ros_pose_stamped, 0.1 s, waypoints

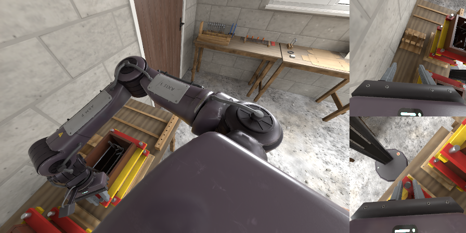R 329 115 252, -33 18 -93, 50 87 0, 27. L 626 369 415, 25 -43 -87, -87 -50 0, 60. Base. Camera 104 -54 810, 38 -46 -80, -77 -64 0
right_pose: {position: {x: 0.3292, y: 0.1151, z: 0.2525}, orientation: {x: -0.254, y: -0.948, z: -0.048, w: 0.185}}
right_gripper: {position: 0.0267}
left_pose: {position: {x: 0.6262, y: 0.3693, z: 0.4149}, orientation: {x: 0.837, y: -0.483, z: 0.221, w: 0.128}}
left_gripper: {position: 0.0604}
base: {forward: 0.0000, left: 0.0000, turn_left: 0.000}

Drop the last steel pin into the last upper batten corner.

right_pose: {position: {x: 0.3280, y: 0.1154, z: 0.2541}, orientation: {x: -0.256, y: -0.947, z: -0.051, w: 0.185}}
left_pose: {position: {x: 0.6263, y: 0.3694, z: 0.4147}, orientation: {x: 0.837, y: -0.483, z: 0.221, w: 0.128}}
base: {forward: -0.0001, left: 0.0000, turn_left: 0.000}
